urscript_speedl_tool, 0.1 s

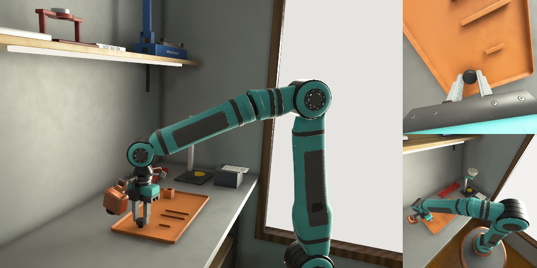R -175 471 944, 0 100 0, 89 0 -46, 30. Camera 503, 1 19 98, 100 -4 0

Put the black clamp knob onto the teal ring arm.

speedl(in_tool([0.005, 0.003, -0.090, 0.00, 0.00, 0.00]), a=5)
rq_move(255)
